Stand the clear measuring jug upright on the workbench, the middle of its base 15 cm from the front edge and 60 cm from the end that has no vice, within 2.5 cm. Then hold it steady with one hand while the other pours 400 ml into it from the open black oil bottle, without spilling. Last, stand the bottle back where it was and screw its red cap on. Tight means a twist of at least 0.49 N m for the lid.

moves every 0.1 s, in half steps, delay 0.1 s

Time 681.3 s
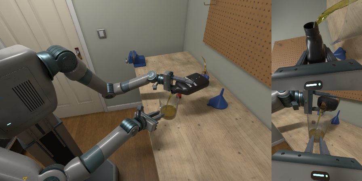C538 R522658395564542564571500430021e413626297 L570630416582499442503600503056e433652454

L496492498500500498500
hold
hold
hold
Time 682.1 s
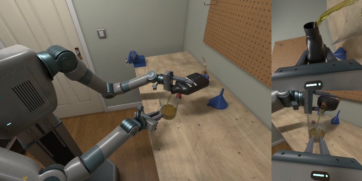C538 R522658395564542564571500430021e413626297 L570630415582499442503600502056e433653454

hold
L496494500
hold
hold
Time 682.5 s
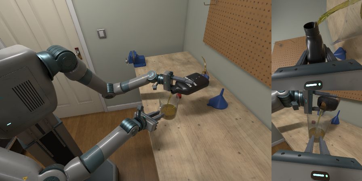C538 R522658395564542564571500430021e413626297 L570630416582499442503600502056e433653454

hold
hold
hold
hold
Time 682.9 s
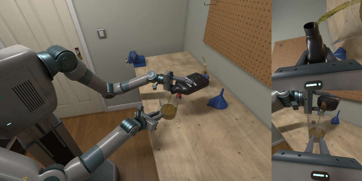C538 R522658395564542564571500430021e413626297 L570630416582499442503600502056e433653454

hold
hold
hold
hold
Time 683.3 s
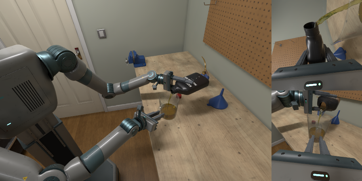C538 R522658395564542564571500430021e413626297 L570630416582499442503600503056e433653454

hold
hold
hold
hold
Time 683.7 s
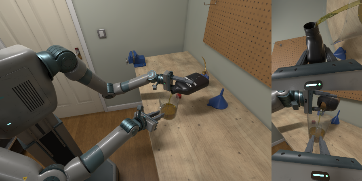C538 R522658395564542564571500430021e413626297 L570630416582499442503600503056e433653454

hold
hold
hold
hold
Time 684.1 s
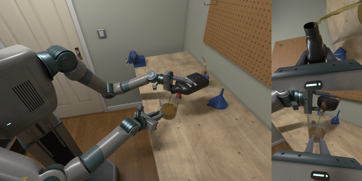C538 R522658395564542564571500430021e413626297 L570630416582499442503600503056e433653454

hold
L496498500498500504500
L496506500493500514500
L496508500488500525500
